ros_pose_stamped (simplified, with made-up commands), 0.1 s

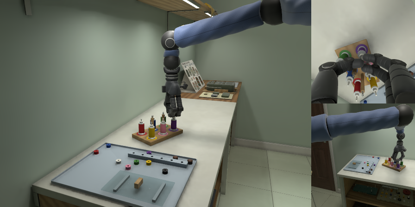R 733 -733 98, -2 1 -100, -67 74 3, 0, tips 0 -10 157, 15 8 159, -15 6 159. Base. Camera 408 299 450, 36 -90 -26, -93 -37 -1
pose: {position: {x: 0.7327, y: -0.7329, z: 0.0978}, orientation: {x: 0.361, y: -0.933, z: -0.010, w: 0.008}}
gripper: {position: 0.0000}
thumb: {thumb_x: 0.0000, thumb_y: -0.0095, thumb_z: 0.1573}
index: {index_x: 0.0152, index_y: 0.0078, index_z: 0.1595}
middle: {middle_x: -0.0152, middle_y: 0.0059, middle_z: 0.1590}
base: {forward: 0.0000, left: 0.0000, turn_left: 0.000}

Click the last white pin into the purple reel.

pose: {position: {x: 0.7333, y: -0.7340, z: 0.0941}, orientation: {x: 0.361, y: -0.933, z: -0.011, w: 0.008}}
thumb: {thumb_x: 0.0000, thumb_y: -0.0076, thumb_z: 0.1566}
index: {index_x: 0.0152, index_y: 0.0048, index_z: 0.1583}
middle: {middle_x: -0.0152, middle_y: 0.0065, middle_z: 0.1588}
